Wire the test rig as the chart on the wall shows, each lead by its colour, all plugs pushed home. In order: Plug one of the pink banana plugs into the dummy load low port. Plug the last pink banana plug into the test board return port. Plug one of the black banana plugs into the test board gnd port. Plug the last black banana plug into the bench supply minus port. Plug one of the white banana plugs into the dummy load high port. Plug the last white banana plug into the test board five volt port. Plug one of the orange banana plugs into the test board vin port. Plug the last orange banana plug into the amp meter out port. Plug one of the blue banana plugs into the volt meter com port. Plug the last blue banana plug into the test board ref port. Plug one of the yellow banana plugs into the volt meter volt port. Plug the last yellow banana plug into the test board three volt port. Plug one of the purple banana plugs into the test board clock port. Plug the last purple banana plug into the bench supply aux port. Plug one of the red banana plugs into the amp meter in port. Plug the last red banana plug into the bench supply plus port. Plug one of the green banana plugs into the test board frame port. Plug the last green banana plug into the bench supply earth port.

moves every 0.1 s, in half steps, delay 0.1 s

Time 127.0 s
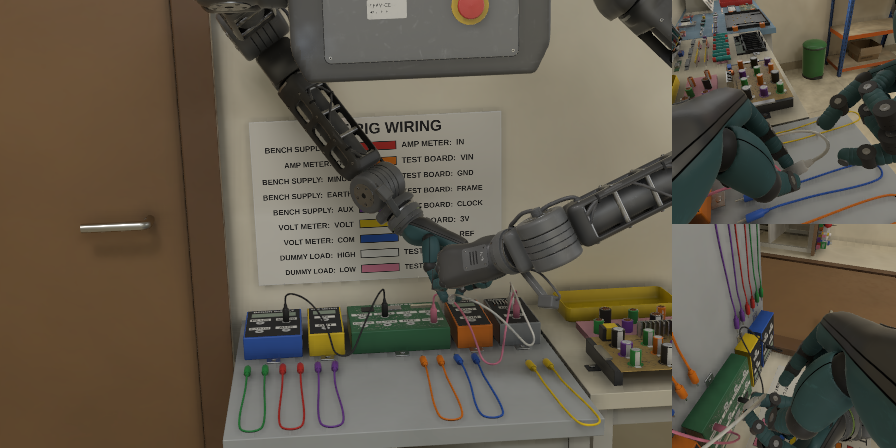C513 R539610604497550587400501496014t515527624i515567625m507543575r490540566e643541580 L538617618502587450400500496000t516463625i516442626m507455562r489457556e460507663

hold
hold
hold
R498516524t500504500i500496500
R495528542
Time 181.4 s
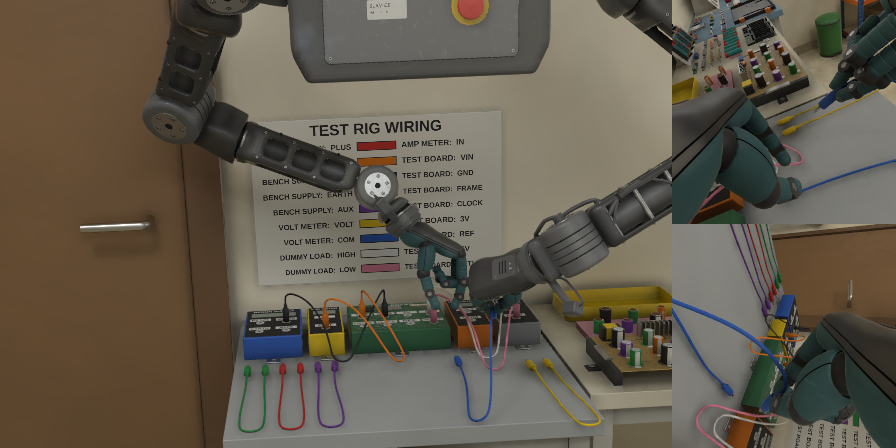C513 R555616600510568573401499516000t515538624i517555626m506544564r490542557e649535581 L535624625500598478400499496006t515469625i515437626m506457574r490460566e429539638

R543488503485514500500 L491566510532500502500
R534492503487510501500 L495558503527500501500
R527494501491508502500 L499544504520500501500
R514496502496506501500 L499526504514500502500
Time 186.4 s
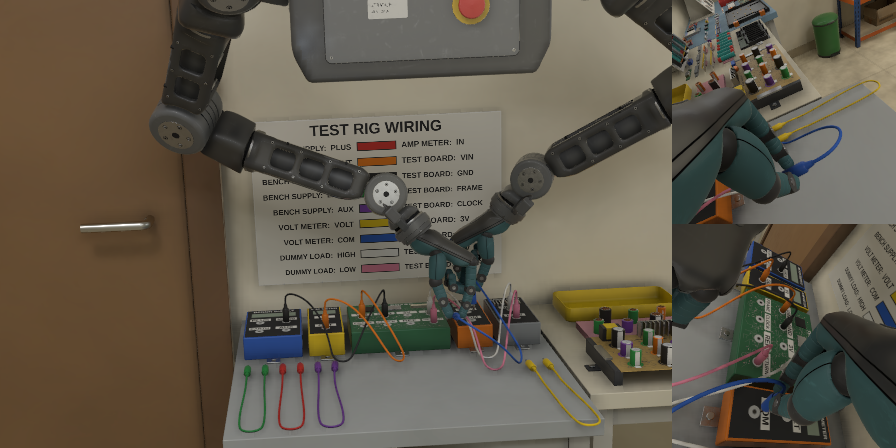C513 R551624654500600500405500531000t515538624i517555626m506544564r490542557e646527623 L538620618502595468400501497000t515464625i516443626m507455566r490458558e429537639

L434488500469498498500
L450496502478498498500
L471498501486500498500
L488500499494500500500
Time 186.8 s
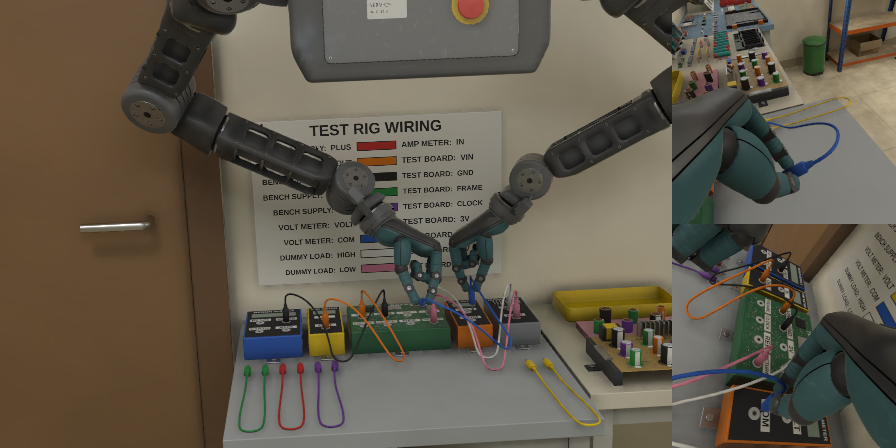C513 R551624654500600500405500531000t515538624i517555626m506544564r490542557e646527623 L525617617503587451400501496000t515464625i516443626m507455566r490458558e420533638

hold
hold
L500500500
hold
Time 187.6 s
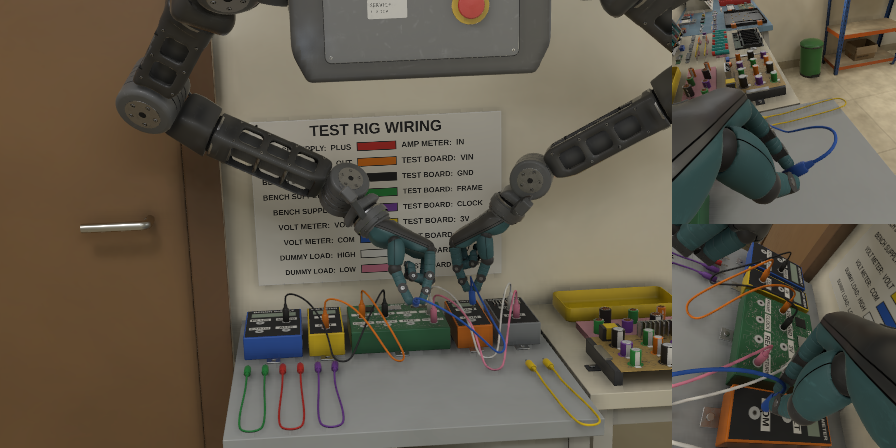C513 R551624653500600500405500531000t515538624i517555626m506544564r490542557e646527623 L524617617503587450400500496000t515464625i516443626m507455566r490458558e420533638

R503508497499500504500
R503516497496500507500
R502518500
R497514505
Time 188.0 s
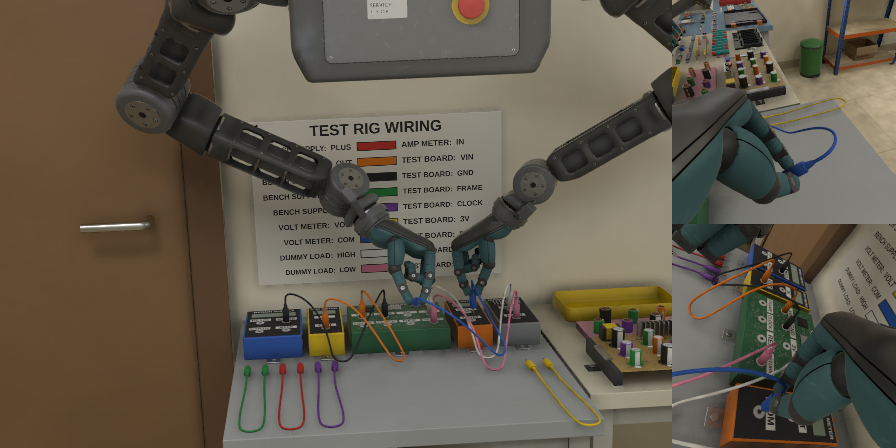C513 R552627653497600498405498531000t515538624i517555626m506544564r490542557e645527624 L524617617503587450400500496000t515464625i516443626m507455566r490458558e420533638

R497514505
R498512501
R500508502
hold
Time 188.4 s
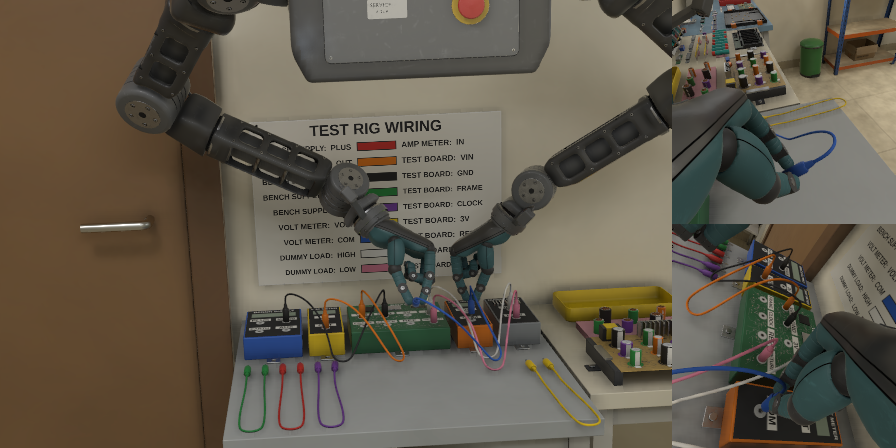C513 R551629654497600498405498531000t515538624i517555626m506544564r490542557e644528625 L524617617503587450400500496000t515464625i516443626m507455566r490458558e420533638

hold
hold
hold
R503510497
R505520495
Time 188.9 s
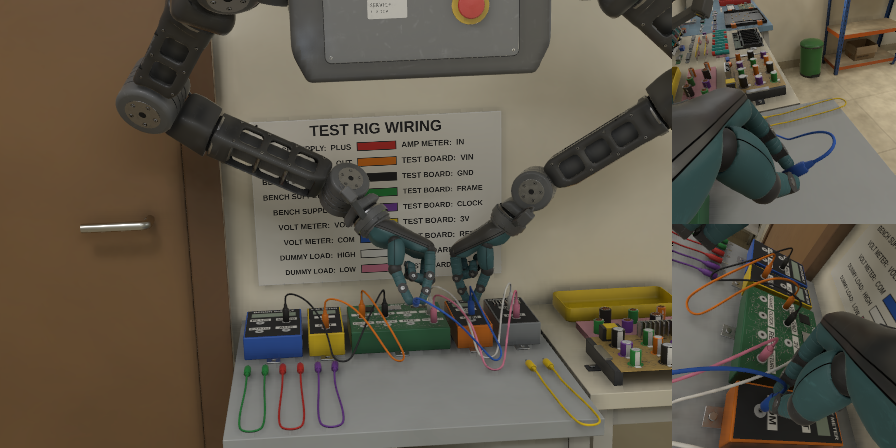C513 R551630654497600498405498531000t515538624i517555626m506544564r490542557e644528625 L524617617503587450400500496000t515464625i516443626m507455566r490458558e420533638

R507524496
R507524496500500500500
R507526496
R506530491
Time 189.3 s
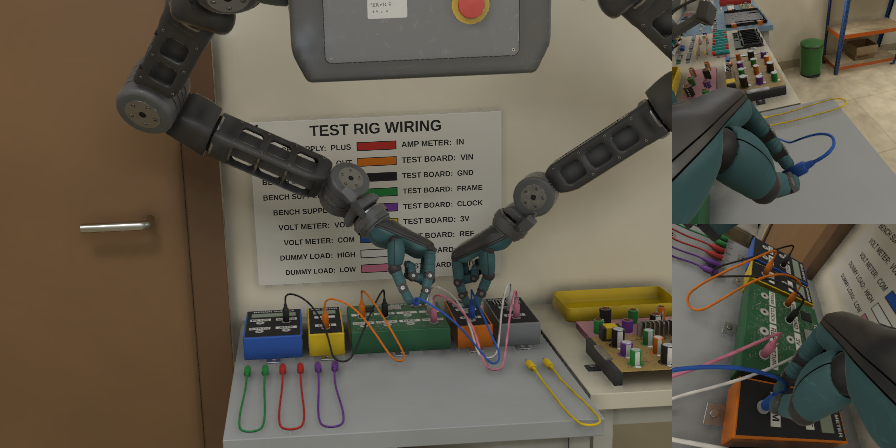C513 R551632654496600498405496531000t515538624i517555626m506544564r490542557e643529625 L524617617503587450400500496000t515464625i516443626m507455566r490458558e420533638

R506528491
hold
hold
R503512497t501509498i501491497m500500501r500500501
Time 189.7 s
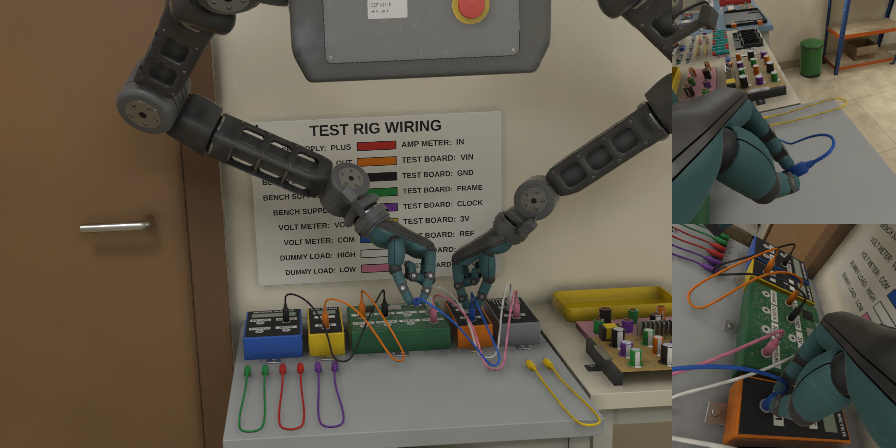C513 R551633654496600498405496531000t515538624i517556626m506544564r490542557e643529625 L524617617503587450400500496000t515464625i516443626m507455566r490458558e420533638

R500504498t501506498i500494498m500500502r500500502
R500502498t501498499i500502499r500499505
R502498500t501491500i499510500m500499507r500498507
R501476502t501489500i499511500m500499504r500498507
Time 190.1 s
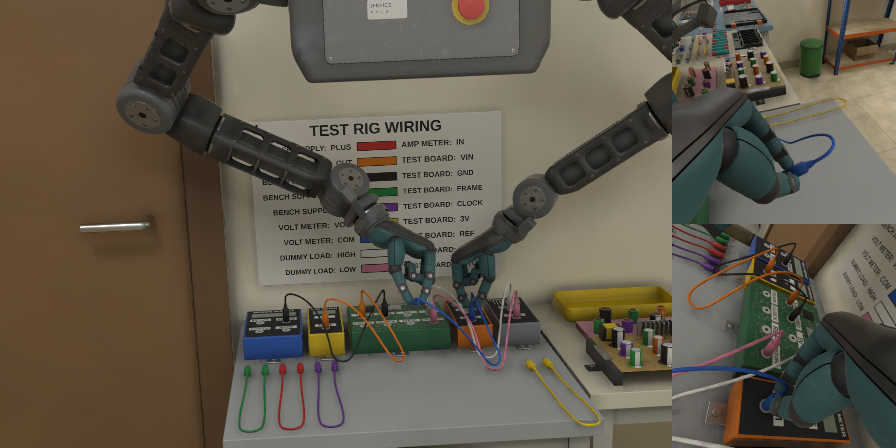C513 R551632654497600498405498531001t515535624i516559625m506544568r490541562e643529625 L524617617503587450400500496000t515464625i516443626m507455566r490458558e420533638

R499446504502500500500i499509500
R497424495509498498500m500500502
R496420476517494496500t500499500i500501500
R492434450526492494500m500500502
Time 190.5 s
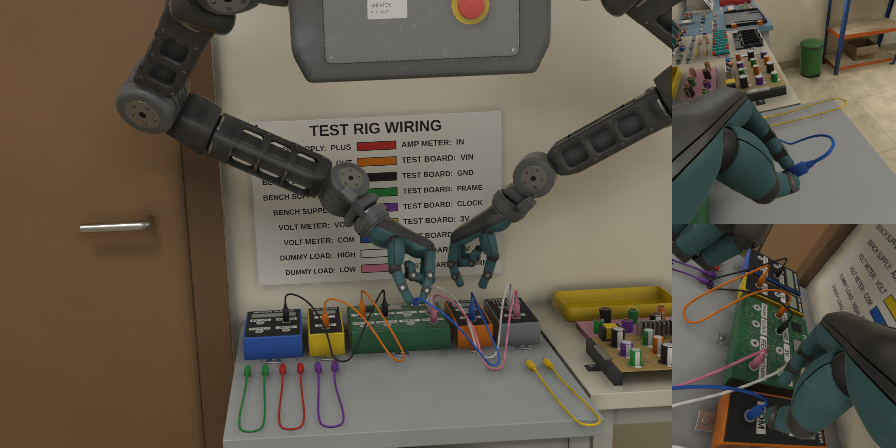C513 R551619652498600504404497529014t515527624i515567625m507543572r490540566e649525620 L524617617503587450400501496000t515464625i516443626m507455566r490458558e420533638

R489452431533490494500m500500502
R488470418534490494500m500500502
R489480415534490494500
R489484413535488492500
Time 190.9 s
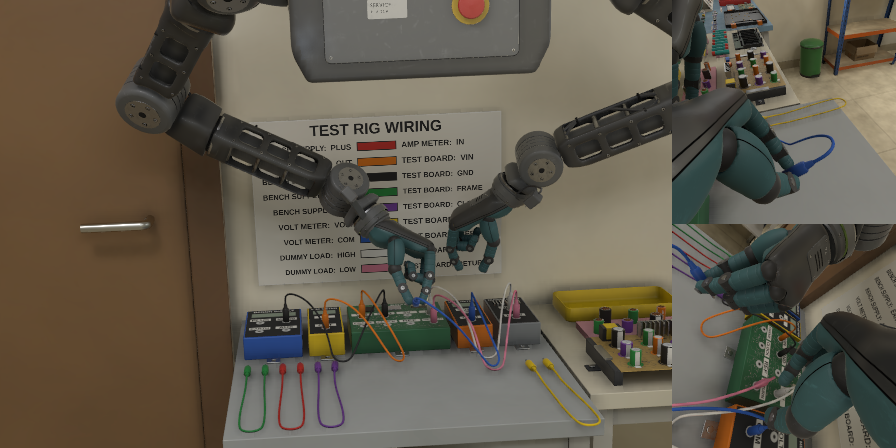C513 R549610635501595530402494521013t515527624i515567625m507543574r490540566e653527605 L524617617503587450400500496000t515464625i516443626m507455566r490458558e420533638

R488486412537488493500e504514437
R488486412536488495500
R488486412536490495500
R487486414535490492500
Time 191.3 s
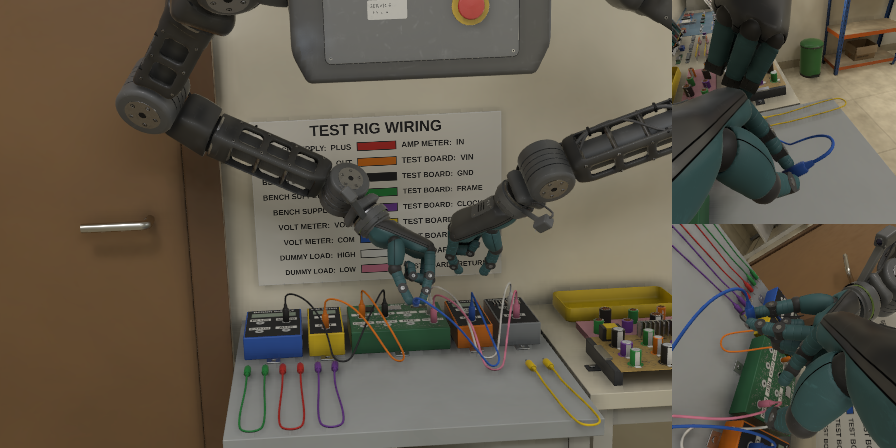C513 R547607620502586551401494513013t515527624i515567625m507543574r490540566e653529591 L524617617503587450400500496000t515464625i516443626m507455566r490458558e420533638

R481486414535488492500
R466488423536488495500
R451492434536490495500
R433498456535490492500e447560466
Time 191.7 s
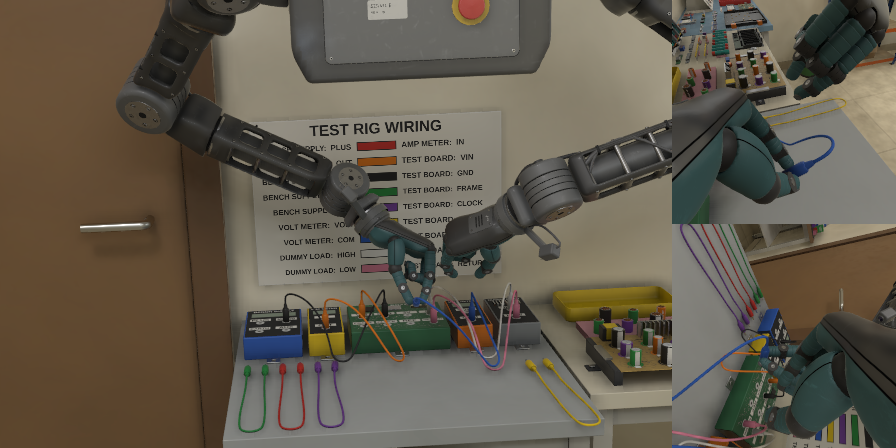C513 R540604604500570571400496504013t515527624i515567625m507543574r490540566e648536580 L524617617503587450400500496000t515464625i516443626m507455566r490458558e420533638

R423506478535488492500
R429522496533490494500
R444536500526492496500
R468540504515494498500
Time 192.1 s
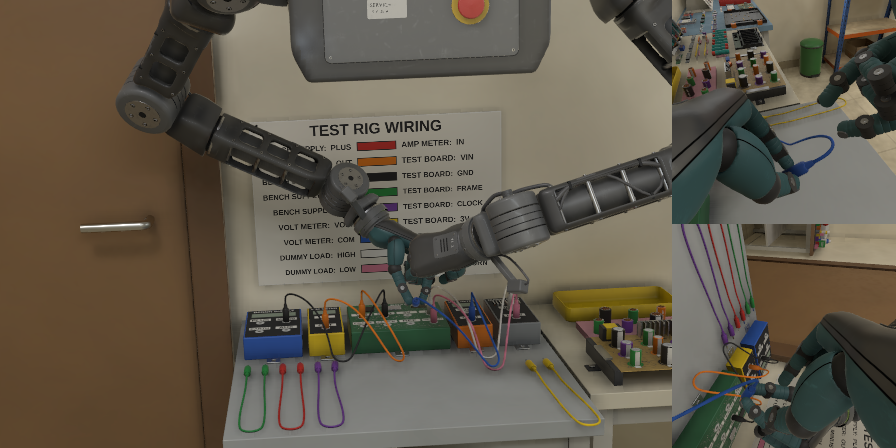C513 R526607602498552585400501497013t515527624i515567625m507543574r490540566e635548576 L524617617502587450400500496000t515464625i516443626m507455566r490458558e420533638

R490534508
R500520506
hold
hold
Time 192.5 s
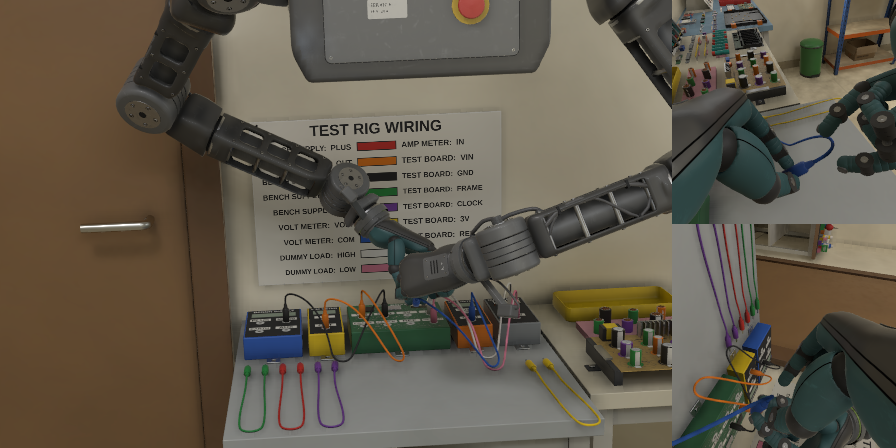C513 R524611603497550586400501496013t515527624i515567625m507543574r490540566e632550576 L524617617503587450400500496000t515464625i516443626m507455566r490458558e420533638

hold
R498514524t500504500i500495500
R495528544
R496522540t500504500i500495500
Rt499504500i500495500
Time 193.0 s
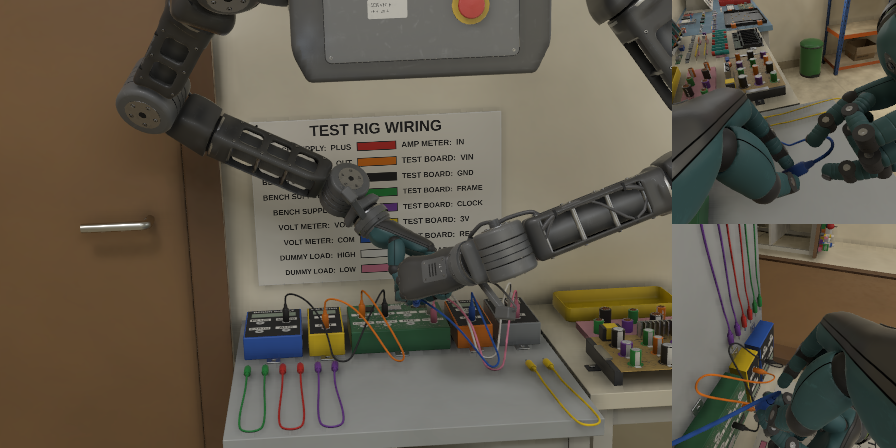C513 R524615609497550586400501496008t515530624i516563626m507543574r490540566e631552579 L524617617503587450400500496000t515464625i516443626m507455566r490458558e420533638

Ri500495500
Rt500504500i501494500
Rt501504500i501494500
Rt501504500i501494500
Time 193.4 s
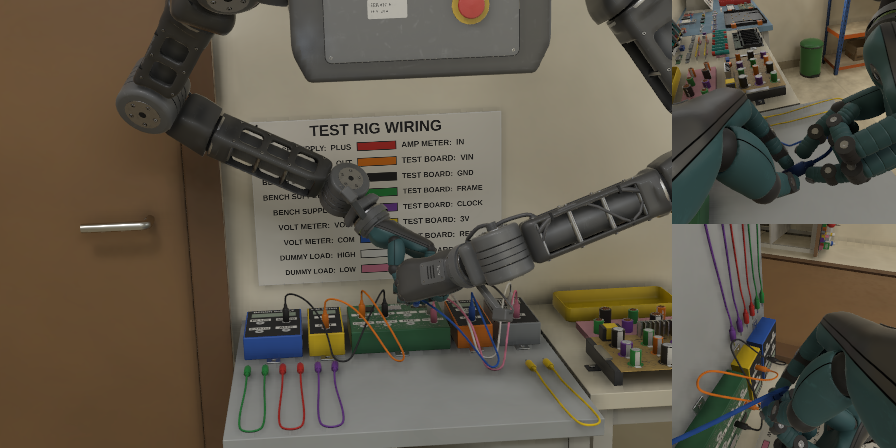C513 R524615609497550586400501496001t515534624i516557626m507543574r490540566e631552579 L524617617503587450400500496000t515464625i516443626m507455566r490458558e420533638

Rt500504500i500500499
Rt500504500
Rt500503499i501492498r500500499
Rt501505498i502487497m500500497r500500497
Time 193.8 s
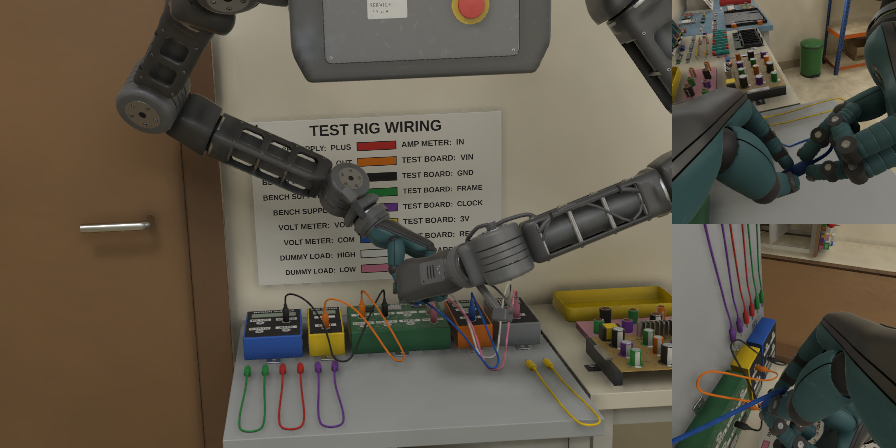C513 R524615609497550586400501496000t515538625i516557626m507543574r490540566e631552579 L524617617503587450400500496000t515464625i516443626m507455566r490458558e420533638

Rt500505497i502487496
Rt501508497i502489496m500500497r500500497
Rm500500497r500500497
Rm500500497r500500497 Lt501493498i501509497
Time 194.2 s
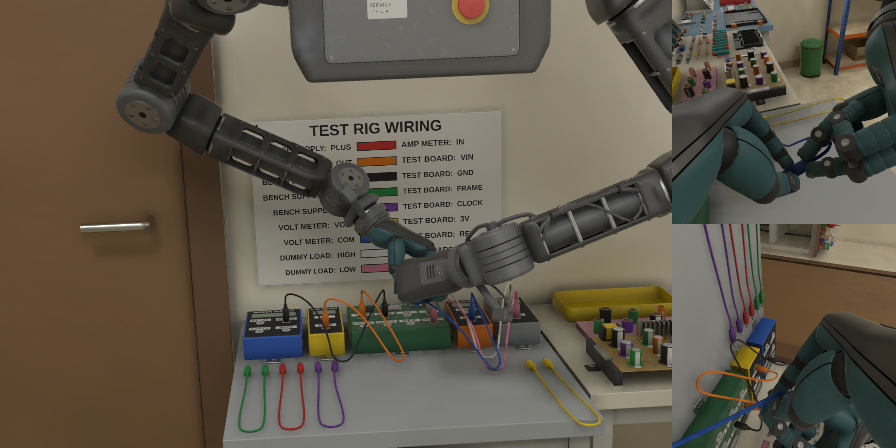C513 R523615609497550586400501496000t515536624i517553626m507543571r490540562e631552579 L524617617503587450400501496000t515464624i516443626m507455566r490458558e420533638

Rm500500497r500500497 Lt500498499i500503499
Lt500501500i500499500
Rt500509498m500500497r500501498 Lt500503500i500497500
Lt500505500i500496500
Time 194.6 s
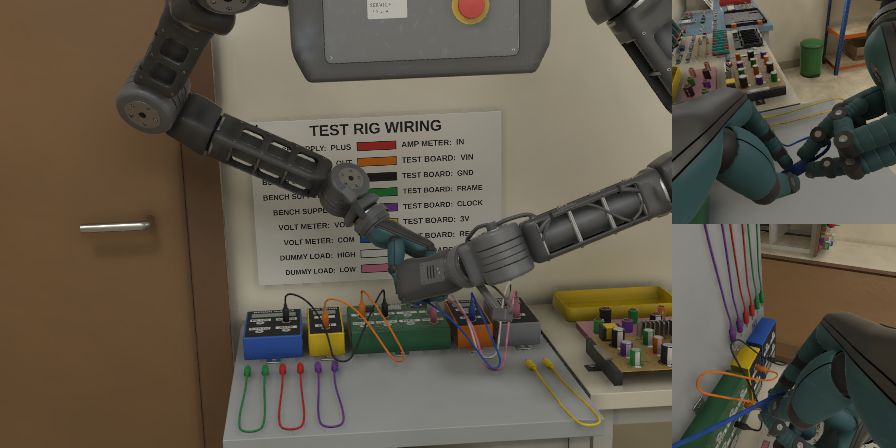C513 R524615609497550586400501496000t515536624i517553626m507543567r490540559e631552579 L524617617503587450400500496002t515465624i516441627m507455566r490458558e420533638

Li499495499m500501503r500501503
Rm500501498r500501499 Lt500502500i499497499m500501504r500501505
Li500499499m500500503r500501505
Li500501500m500500502r500501504
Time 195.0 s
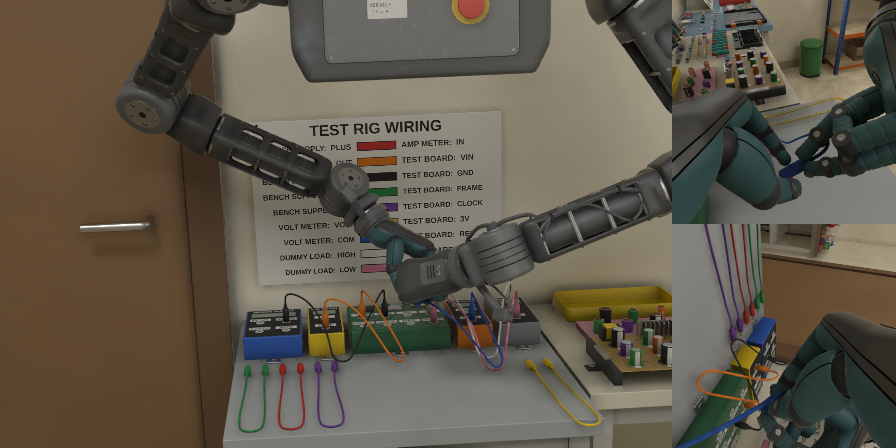C513 R524615609497550586400501496000t515536625i517553626m507544564r490541558e631551579 L524617617503587450400500496008t515469624i515436626m507456569r490459562e420533638

Rr500501499 L500500502m500500502r500501503
L499496504
L499482510m500500502
L496468517m499500502e491478512
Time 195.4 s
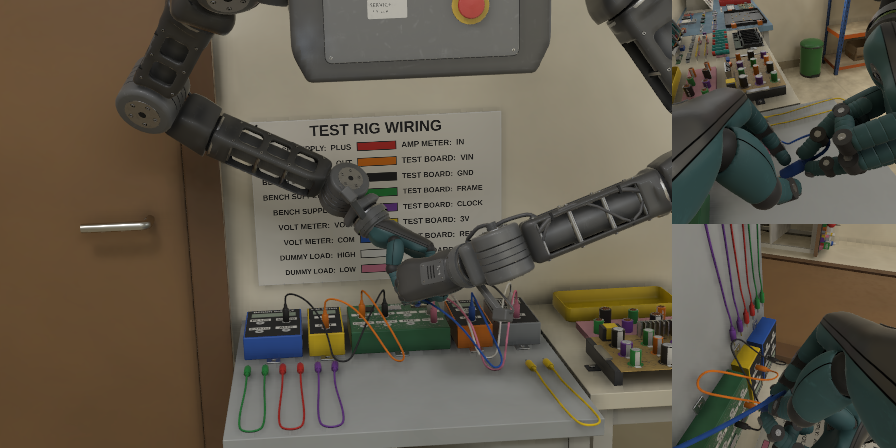C513 R524615609497550586400501496000t515536625i517553626m507544564r490543557e631552579 L524617618503587450400500496007t515469624i515437626m507456571r490460566e420532638

L474470514502500500500m499500502
L450482504506500501500m500500502
L433498487518500503500
R500500500 L433510479531500502500m500500501
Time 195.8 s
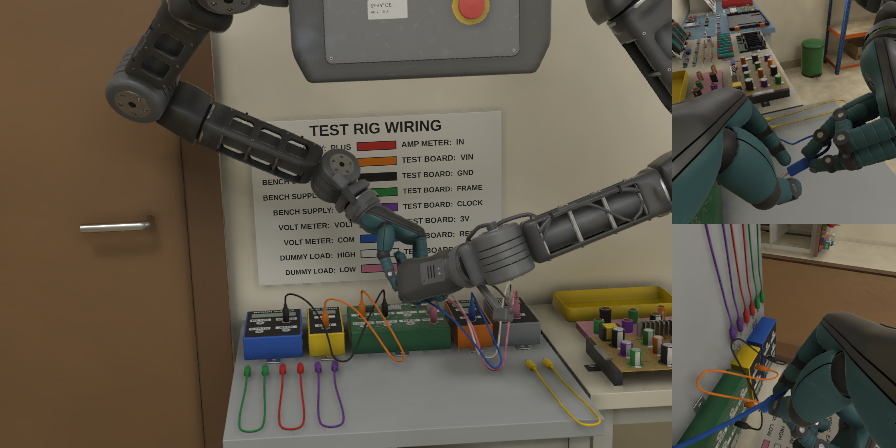C513 R524615609497550586400501496000t515536625i517553626m507544564r490543557e631552579 L515612619502590456400500496007t515469624i515437626m506456574r490460566e411526636

R499500510494502500500 L435516473535500501500
R499498520485504500500 L437516471535500501500
R499492537477504500500 L441514474534500503500
R500490548470504503500 L446514478532500502500
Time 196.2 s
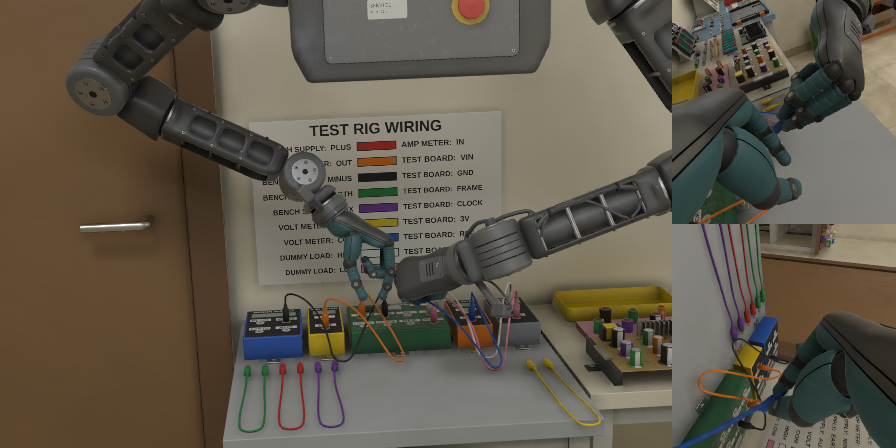C513 R523615613498558581400501498000t515536625i517553626m507544564r490543557e632551580 L502615614501598479400500495007t515469624i515437626m506456574r490460566e399524623

R500490548470504503500 L458512485524500502500
R501492544473504501500 L472510489516502502500
R500492548469506500500e506498549 L486506497510502501500
R501492554465506501500e506496566 L496502499
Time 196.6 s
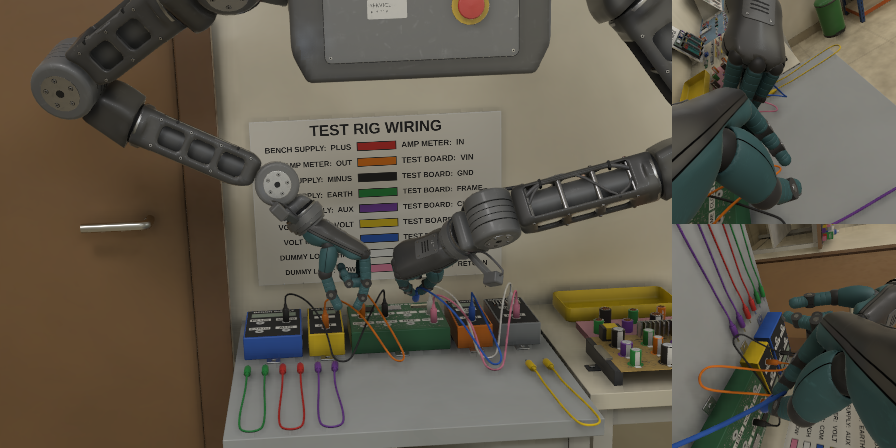C513 R524614621500572569400499500000t515536625i517553626m507544564r490543557e634550588 L496617612500600492400500496007t515469624i515437626m506456574r490460566e393524613

R499490560462506503500
R501490560462506503500
R501490560460506502500
R501492560460506502500
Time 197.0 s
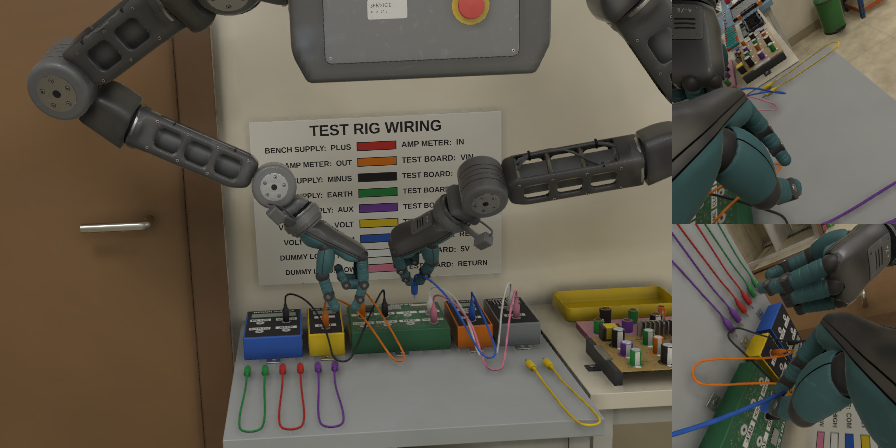C513 R524613633501588548400499505000t515536625i517553626m507544564r490543557e635548603 L495617612500600493400500496007t515469624i515437626m506456574r490460566e393524613

R501496560460506502500
R500500558460506502500
R500508558460506504500
R501520554462506505500
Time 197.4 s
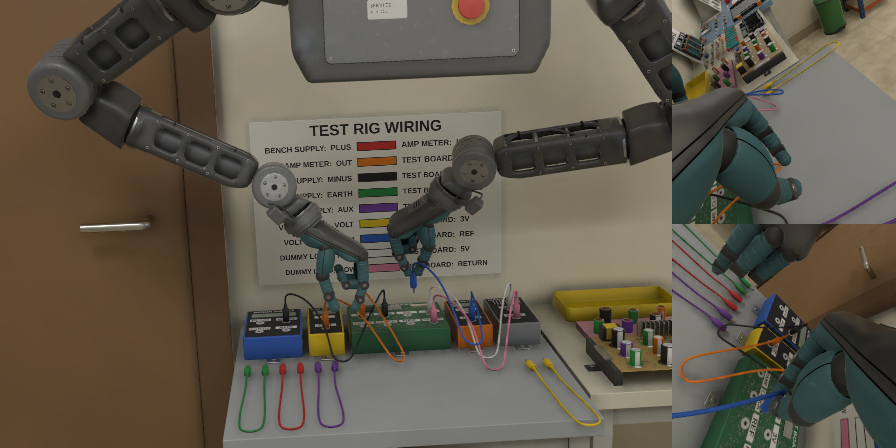C513 R524613644501598521400499509000t515536625i517553626m507544564r490543557e633544619 L496617612500600493400500496007t515469624i515437626m506456574r490460566e393524613

R501536544468506502500
R498546531477506502500
R498546516485504500500
R500538506
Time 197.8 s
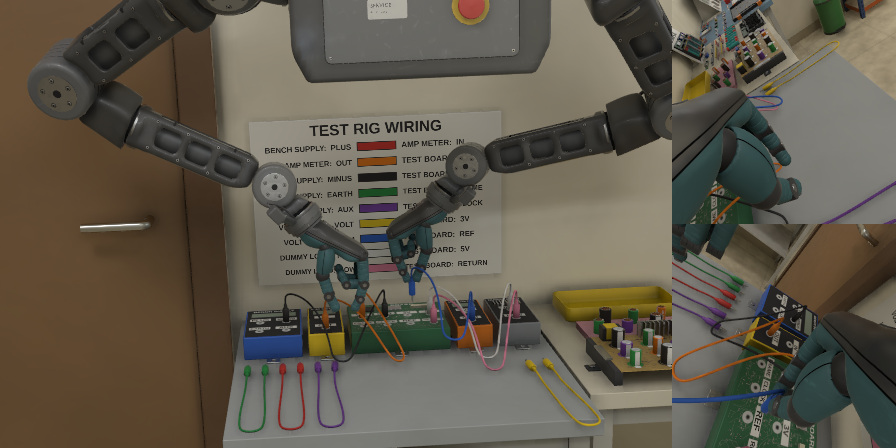C513 R524621652500600501401500513000t515536625i517553626m507544564r490543557e629543626 L495617613500600493400500496007t515469624i515437626m506456574r490460566e393524613

R500522500
R500508498
hold
hold
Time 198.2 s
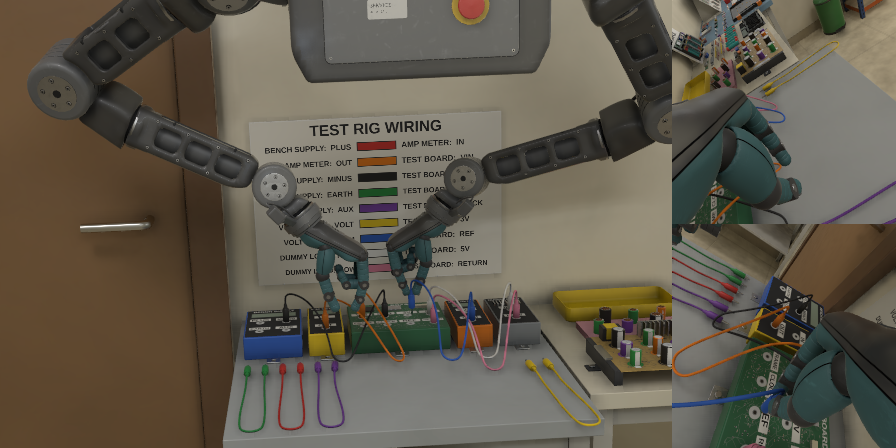C513 R524625652500600500401500513000t515536625i517553626m507544564r490543557e628544626 L495617613500600493400500496007t515469624i515437626m506456574r490460566e393524613

R500500500
hold
hold
hold
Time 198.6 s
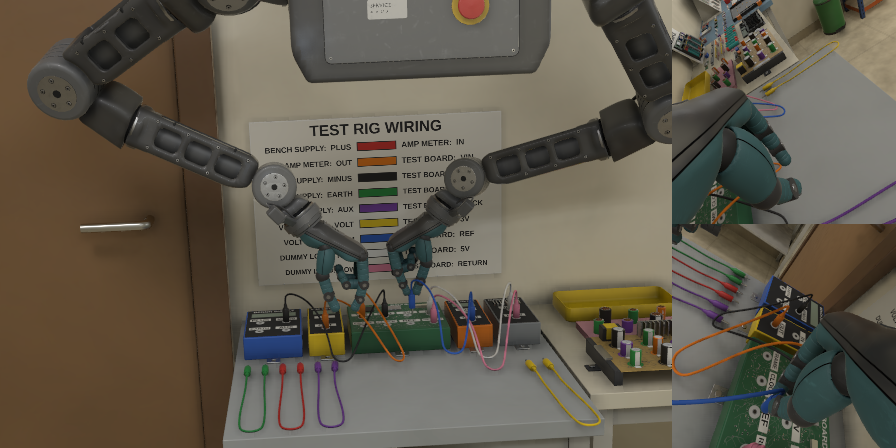C513 R524625652500600500401500513000t515536625i517553626m507544564r490543557e628544626 L496617613500600493400500496007t515469624i515437626m506456574r490460566e393524613

hold
hold
hold
R500508498497498503500
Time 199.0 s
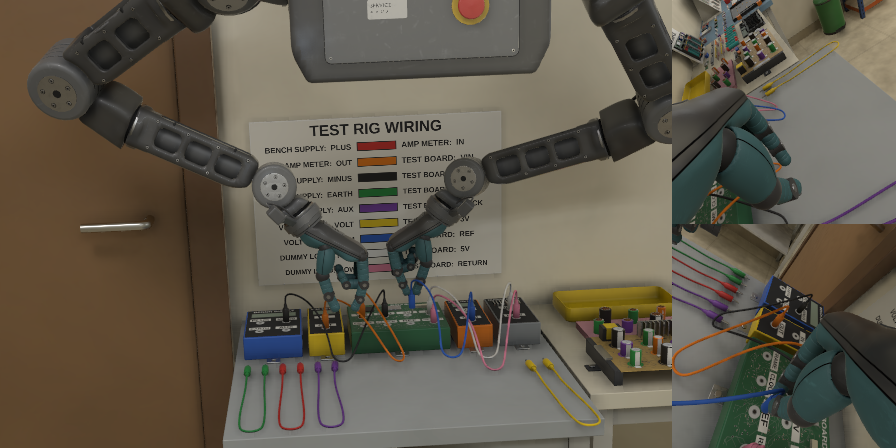C513 R524625652500600500401500513000t515536625i517553626m507544564r490543557e628544626 L496617613500600493400500496007t515469624i515437626m506456574r490460566e393524613

R499516496497498505500
R498518500497500503500
R495516503
R495514505
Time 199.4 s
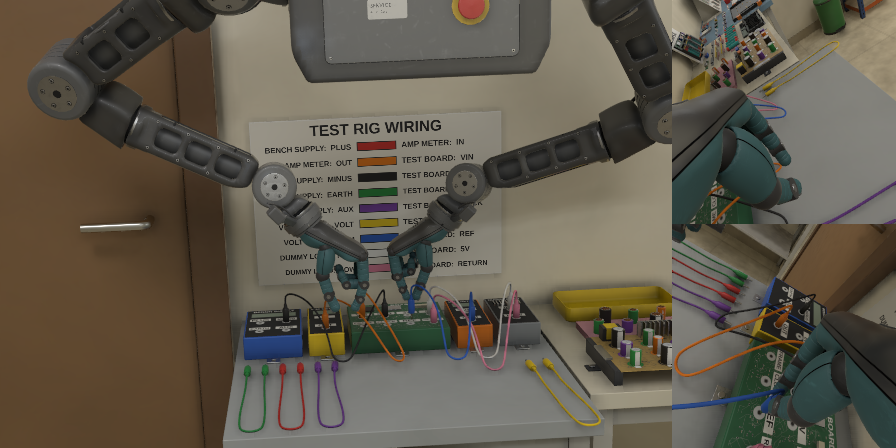C513 R523628652498600498401498513000t515536625i517553626m507544564r490543557e627544627 L496617612500600493400500496007t515469624i515437626m506456574r490460566e393524613

R497512503
R498506501
hold
hold
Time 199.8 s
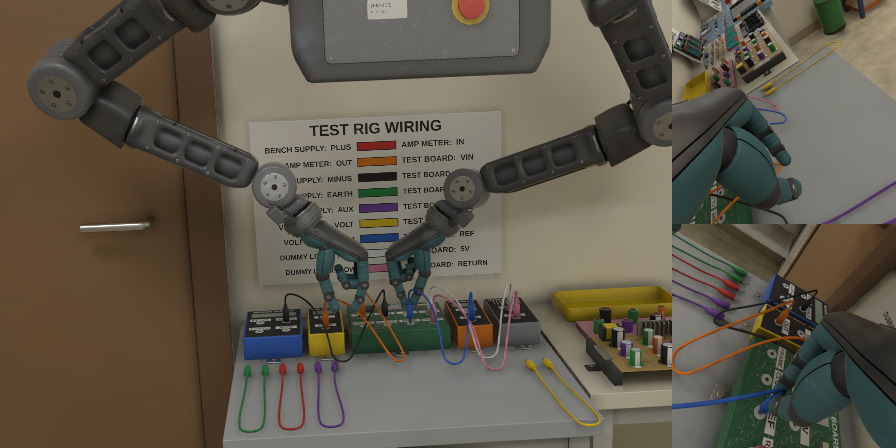C513 R523629653498600498401498513000t515536625i517553626m507544564r490543557e626545627 L496617613500600493400500496007t515469624i515437626m506456574r490460566e393524613

hold
hold
hold
hold
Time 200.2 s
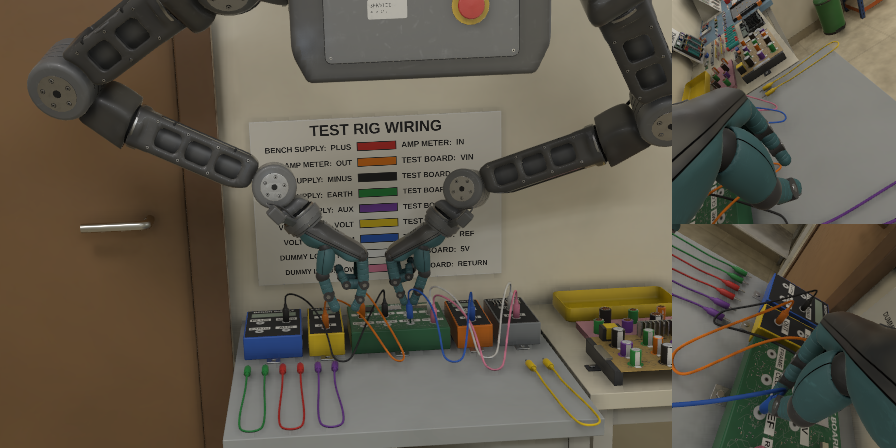C513 R523629653498600498401498513000t515536625i517553626m507544564r490543557e626545627 L496617613500600493400500496007t515469624i515437626m506456574r490460566e393524613

R504512499
R507522496
R507524496
R507524496
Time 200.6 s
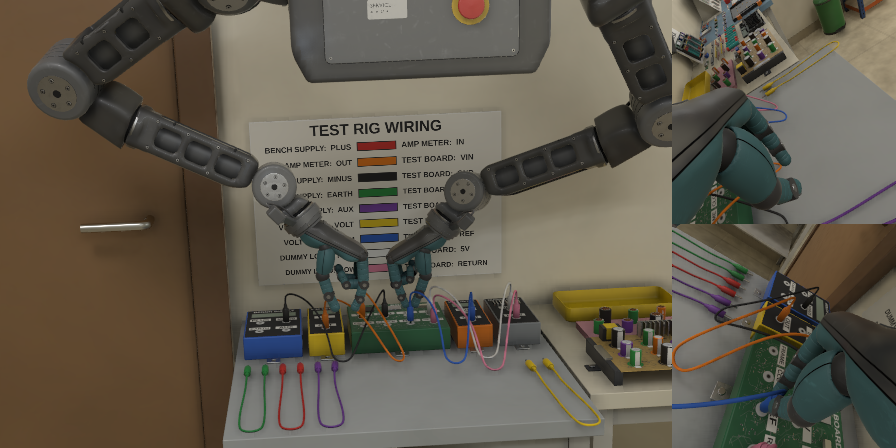C513 R523631653498600498401498513000t514536625i517553626m507544564r490543557e625545627 L496617613500600493400500496007t515469624i515437626m506456574r490460566e393524613

R507526496500500500500e497500503
R507526496
hold
hold
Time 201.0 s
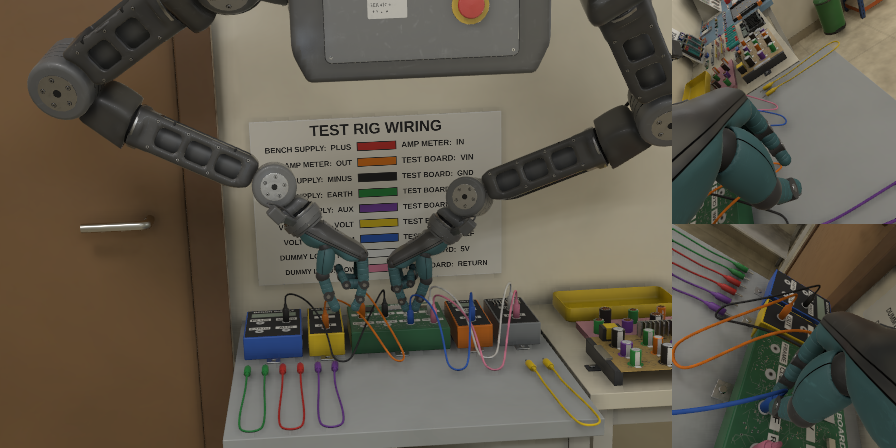C513 R523633653497600498401497513000t514536625i517552626m507544564r490543557e625545627 L496617613500600493400500496007t515469624i515437626m506456574r490460566e393523613

hold
hold
R505514497t501508498i501492498m500500501r500500501
R500504498t501503498i500498499m500500504r500499503
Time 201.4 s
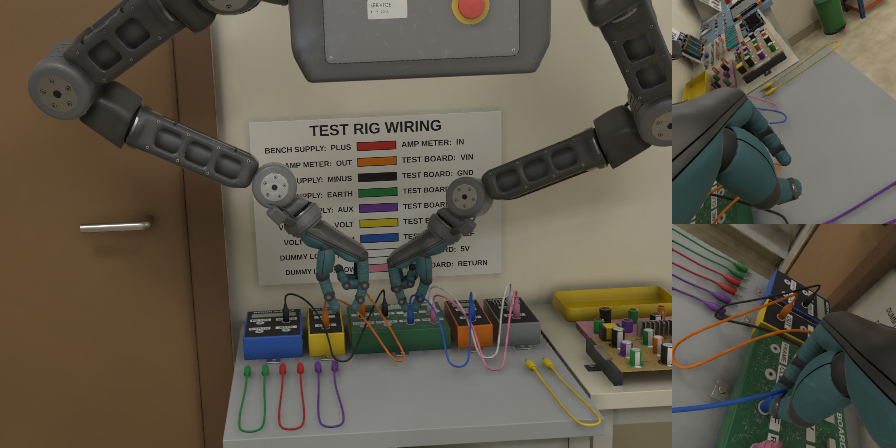C513 R523633653497600498401497513000t514536625i517552626m507544564r490543557e625545627 L496617613500600493400500496007t515469624i515437626m506456574r490460566e393524613

R500502500t501496500i499508500m500500506r500498506
R500496500t501492500i498514500m500500506r500498508
R500470502t501491500i498514499m500500506
R499440504t500494500i499508500m500499504
